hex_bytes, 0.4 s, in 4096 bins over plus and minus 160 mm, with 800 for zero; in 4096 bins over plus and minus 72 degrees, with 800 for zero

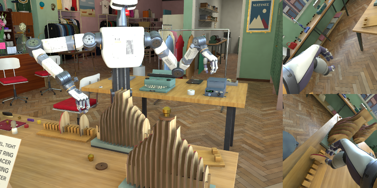R -355 475 1418, 0 100 0, 95 0 -32, 18, tips 15 30 125, 23 63 125, 6 63 125, -10 40 66, -21 39 59. L 451 291 1659, 0 100 0, -65 0 76, 23, tips 15 -28 124, 23 -66 126, 6 -66 125, -10 -40 66, -22 -39 60. Base. Camera 637, 0 26 97, 100 1 0

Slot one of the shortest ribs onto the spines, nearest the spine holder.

8017F592F800800800D00800800800800800800800800800800800800800800800800800800800800800C30800800800800800800800800800800800800800800800800800800
